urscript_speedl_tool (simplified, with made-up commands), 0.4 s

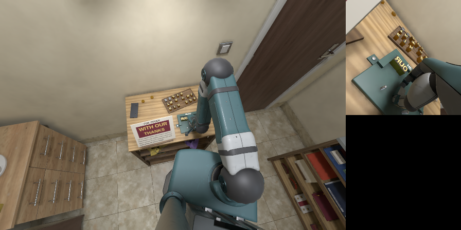R 131 920 388, 10 99 -1, -28 3 96, 9, tips 15 30 124, 15 62 125, 7 44 63. Base. Head 14 63. Camera 950, 0 89 45, 100 0 0

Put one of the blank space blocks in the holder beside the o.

speedl(in_tool([0.001, 0.025, -0.008, 0.00, 0.09, 0.10]), a=5)
rq_move(255)
set_thumb([0.000, 0.000, 0.000])
set_index([0.000, 0.000, 0.000])
set_middle([0.000, 0.000, 0.000])
set_base([0.000, 0.000, 0.000])
set_head([0.00, 0.00])
